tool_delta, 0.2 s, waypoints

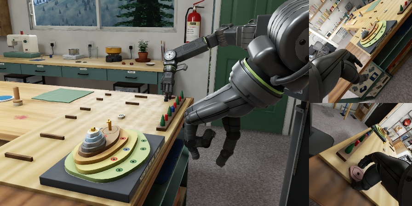R 80 342 1230, 0 100 0, -22 0 -98, 50, tips 12 8 104, 20 71 106, 5 71 105, -8 33 55, -18 33 50. L 81 183 332, 0 100 0, 87 0 -49, 14, tips 12 -21 104, 13 -58 106, 6 -37 62, -8 -34 55, -18 -33 50. Base. Camera 366, 0 30 96, 100 -1 0

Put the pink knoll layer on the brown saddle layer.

R500500501500500500497t500504501i500498500m501497500r500500500l500500500 L500500500500500500499t500500500i500500500m500500499r500500500l500500500 B500500500
